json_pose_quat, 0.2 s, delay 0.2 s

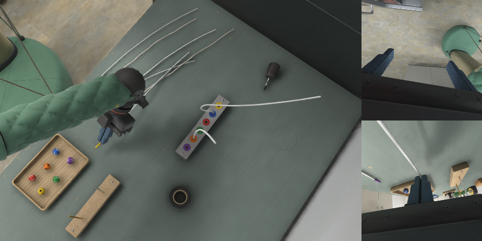R 712 110 44, 5 -64 -77, 100 0 7, 2. L 153 641 321, 0 0 -100, 0 -100 0, 110. Camera 1042 65 1135, -19 21 -96, 71 71 2
{"right": {"position": [0.712, 0.110, 0.044], "rotation": [0.263, 0.675, 0.655, -0.214], "gripper": 0.002}, "left": {"position": [0.153, 0.641, 0.321], "rotation": [0.001, 1.000, 0.000, -0.001], "gripper": 0.110}}

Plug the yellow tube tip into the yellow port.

{"right": {"position": [0.717, 0.156, 0.055], "rotation": [0.224, 0.764, 0.593, -0.120], "gripper": 0.000}, "left": {"position": [0.154, 0.641, 0.321], "rotation": [0.002, 1.000, 0.000, -0.001]}}
